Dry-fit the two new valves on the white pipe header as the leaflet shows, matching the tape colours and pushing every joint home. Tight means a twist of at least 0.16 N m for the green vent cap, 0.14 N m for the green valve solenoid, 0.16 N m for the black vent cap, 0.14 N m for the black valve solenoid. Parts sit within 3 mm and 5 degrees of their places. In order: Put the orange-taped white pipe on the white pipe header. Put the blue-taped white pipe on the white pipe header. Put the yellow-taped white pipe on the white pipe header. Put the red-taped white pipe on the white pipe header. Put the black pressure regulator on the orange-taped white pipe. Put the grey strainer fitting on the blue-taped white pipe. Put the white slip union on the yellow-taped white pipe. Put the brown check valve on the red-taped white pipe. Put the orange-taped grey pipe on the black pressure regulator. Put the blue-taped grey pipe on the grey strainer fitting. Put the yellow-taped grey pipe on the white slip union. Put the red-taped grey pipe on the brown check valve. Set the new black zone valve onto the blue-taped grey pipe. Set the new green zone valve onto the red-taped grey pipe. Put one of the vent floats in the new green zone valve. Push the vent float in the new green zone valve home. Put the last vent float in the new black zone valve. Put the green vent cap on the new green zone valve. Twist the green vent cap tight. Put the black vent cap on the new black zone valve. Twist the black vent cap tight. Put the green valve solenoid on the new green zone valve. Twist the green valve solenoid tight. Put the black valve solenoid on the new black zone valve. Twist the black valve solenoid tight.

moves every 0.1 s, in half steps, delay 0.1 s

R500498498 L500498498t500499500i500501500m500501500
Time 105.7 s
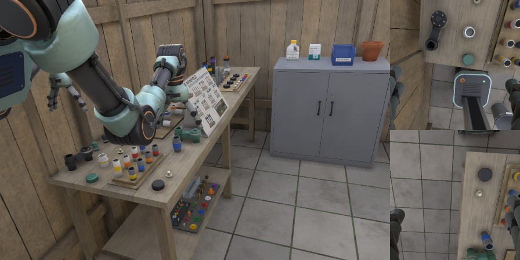C526 R475600471500600500403500526126t500425646i512574647m488574647e455565397 L363591510500600500597500474126t500575645i512426647m488426647e343558437

R499508488502500500500 L500492496506500497500t500491500i500509500m500509500
R495524476504498500500 L499482494516500496500t500488500i500512500m500512500
R491546453506496499500 L497474492531500493500t500489500i500511500m500511500
R487564431508496499500 L497464492547500487500t500491500i500511500m500511500
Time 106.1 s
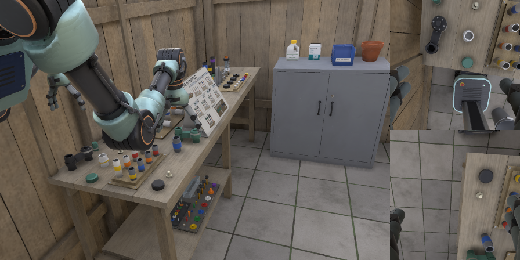C526 R474604469500600502403500525126t500425646i512574647m488574647e454566394 L363589510502600508597500474113t500566646i512436647m488436647e342560435

R483570415508498499500 L497462490547500487500t500493500i500511500m500511500
R481568412506498501500 L497468492535500490500t500494500i500511500m500511500
R478566410 L500480496519500494500t500494500i500511500m500511500
R477562412 Lt500494500i500511500m500511500
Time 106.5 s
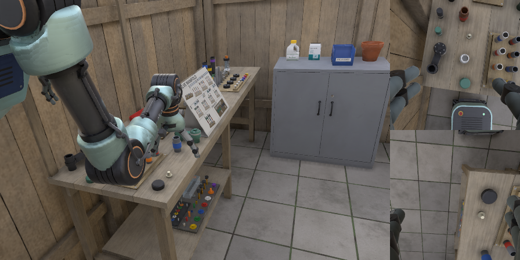C526 R470619451500600506403499523126t500425646i512574647m488574647e451574374 L363582509511593536597499474092t500557646i512448647m488448647e339568422

R473560412498500502500 L500500502502500500500t500493500i500511500m500511500
R470558409496502502500 Lt500492500i500511500m500511500
R472558404494504503500 Lt500491500i500512500m500512500
R472556404494504503500 Lt500491500i500511500m500511500
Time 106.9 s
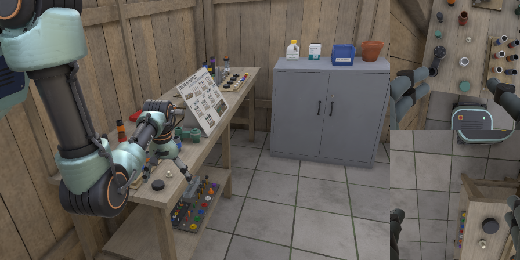C526 R464632432499600505403498524126t500425646i512574647m488574647e446577354 L363582510511592537597499474071t500549646i512461647m488461647e339568421

R472556406494504503500 Lt500491500i500505500m500505500
R472560408492504503500 L500498498t500491500i500504500m500504500
R474562408492504501500 Lt500489500
R474564408494502501500 Lt500491498i500509498m500509498
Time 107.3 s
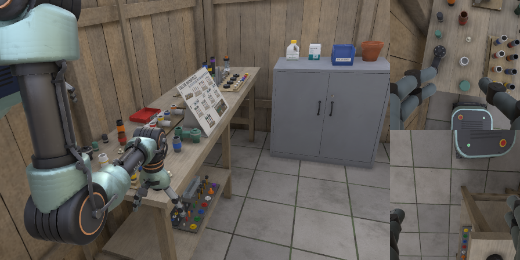C526 R458645413497600500404497527126t500425646i512574647m488574647e440575338 L363582509511592537597499474053t500538646i512468647m488468647e339568421

R474562410496502500500 Lt500497500i500501500m500501500
R474564406496502500500 Lt500498500
R474562410498502498500
R474566408500500498500 Li500498500m500498500
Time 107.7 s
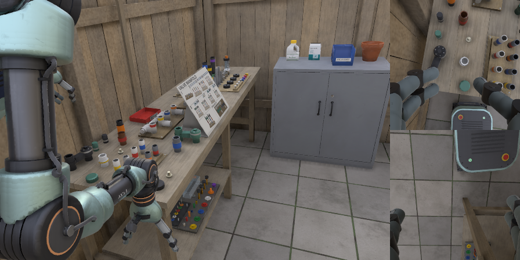C526 R452658394497600497404498528126t500425646i512574647m488574647e436570326 L363582509511592537597499474044t500532646i512471647m488471647e339568421

R477562412504498498500
R476562408504496496500
R479550420504496496500
R483536437504496498500
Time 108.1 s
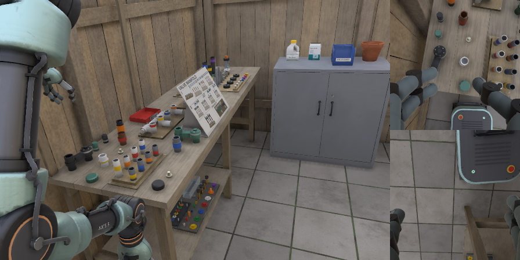C526 R446672375499600498404500527126t500425646i512574647m488574647e431565317 L363582509511592537597499474045t500531646i512470647m488470647e339568421

R488520461504498500500
R494508485
hold
hold
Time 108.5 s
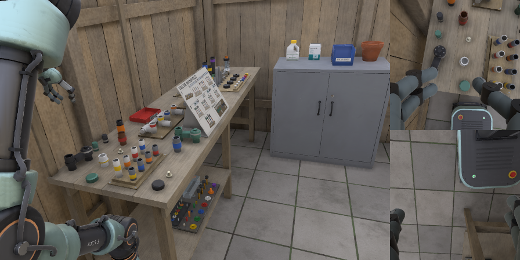C526 R444676369500600500403500525126t500425646i512574647m488574647e429562313 L363582509511592537597499474045t500531646i512470647m488470647e339568421

hold
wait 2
L498496496
hold
L500498496
